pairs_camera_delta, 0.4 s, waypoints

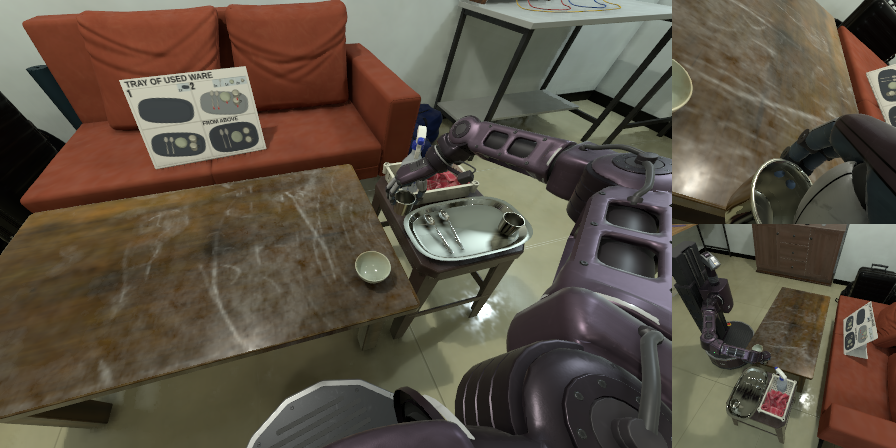R 175 -61 644, 0 66 75, -100 -7 7, 43, tips 13 11 104, 20 67 105, 5 67 105, -8 36 47, -18 35 43. Base. Head -24 49. Camera 570, 0 -66 -75

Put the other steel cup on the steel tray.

position x=+0 y=+0 z=+0 grip=-15 thumb thumb_x=+0 thumb_y=+13 thumb_z=-2 index index_x=-1 index_y=-6 index_z=+0 middle middle_x=+0 middle_y=-7 middle_z=-1 ring ring_x=+0 ring_y=+0 ring_z=+0 little little_x=+0 little_y=+0 little_z=+0 | base forward=+12 left=-106 turn_left=-5.3
